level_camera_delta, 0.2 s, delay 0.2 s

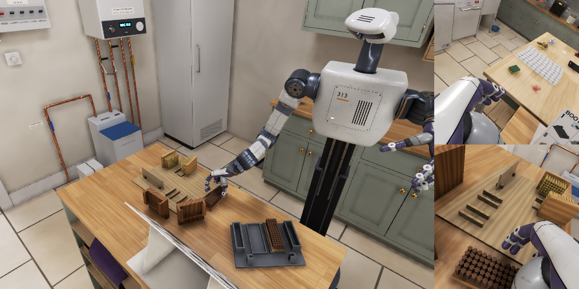R 19 811 893, -16 96 -24, -82 0 57, 64, tips 15 7 125, 24 86 126, 6 86 125, -10 40 66, -21 39 60. L 461 372 525, -82 57 -6, -18 -15 97, 96, tips 15 12 123, 21 -106 124, 4 -106 125, -13 -107 122, -28 -104 102. Base. Camera 867, 2 53 85, 100 -3 0

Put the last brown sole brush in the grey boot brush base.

R500513500500500500499t500500500i500500500m500500500r500500499l499500500 L500500500t500500500i500500500m500500500l500500500 B500500500
